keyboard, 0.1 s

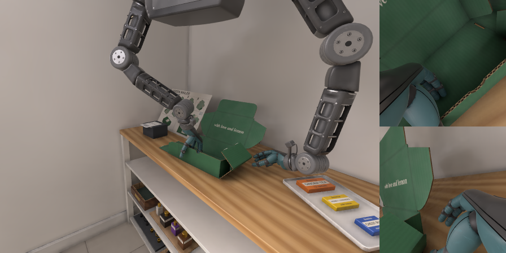R 294 363 719, -78 50 38, 44 1 90, 51, tips 15 15 124, 24 80 125, 7 82 125, -10 40 65. L 13 379 787, -27 94 -21, -75 -35 -56, 67, tips 15 2 124, 22 -79 124, 6 -81 124, -10 -41 65. Base. Camera 1185, 1 29 96, 100 -3 0

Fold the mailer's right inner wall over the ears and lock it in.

R> a6 r2 w7 i1 j2 z3 L> z6
